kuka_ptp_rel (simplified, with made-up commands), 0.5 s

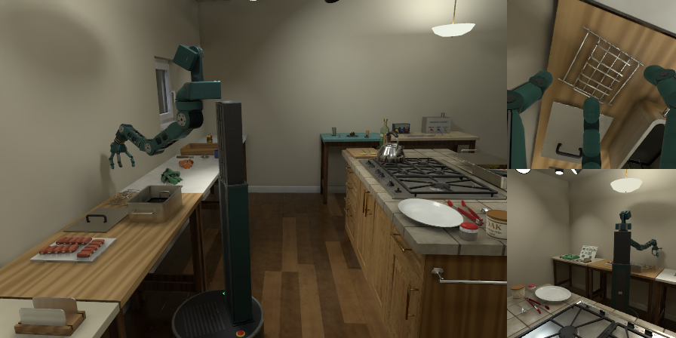R joints 54 55 61 12 -78 162, 461 -487 213, 0 0 -100, -82 57 0, 79, tips 0 -62 156, 66 38 153, 5 -3 141. Torso joints 754. Base. Camera 292 1708 685, -29 -93 -24, -95 30 -3

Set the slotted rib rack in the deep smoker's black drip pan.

PTP_REL {A1 -0.01, A2 -0.19, A3 0.08, A4 -0.02, A5 0.12, A6 -0.03}
SET_torso({t1 -47.8})
